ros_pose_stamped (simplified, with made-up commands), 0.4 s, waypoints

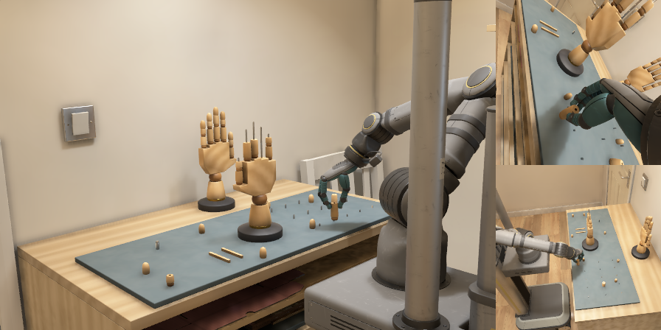R 365 -136 73, 0 0 -100, 78 62 0, 11, tips 13 26 104, 20 51 105, 6 50 105. Base. Camera -518 925 474, 73 -65 -21, -67 -75 -3
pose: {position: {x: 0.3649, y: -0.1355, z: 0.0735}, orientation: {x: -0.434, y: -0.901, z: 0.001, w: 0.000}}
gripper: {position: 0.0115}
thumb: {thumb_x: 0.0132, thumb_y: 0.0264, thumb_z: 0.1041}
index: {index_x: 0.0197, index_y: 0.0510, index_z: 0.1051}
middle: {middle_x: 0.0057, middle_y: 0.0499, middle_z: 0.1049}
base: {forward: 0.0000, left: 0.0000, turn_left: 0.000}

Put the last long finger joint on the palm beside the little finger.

pose: {position: {x: 0.3974, y: -0.0819, z: 0.2114}, orientation: {x: -0.559, y: -0.829, z: -0.004, w: -0.001}}
gripper: {position: 0.0000}
thumb: {thumb_x: 0.0132, thumb_y: 0.0365, thumb_z: 0.1011}
index: {index_x: 0.0189, index_y: 0.0463, index_z: 0.1039}
middle: {middle_x: 0.0054, middle_y: 0.0458, middle_z: 0.1033}
base: {forward: 0.0000, left: -0.0001, turn_left: 0.000}
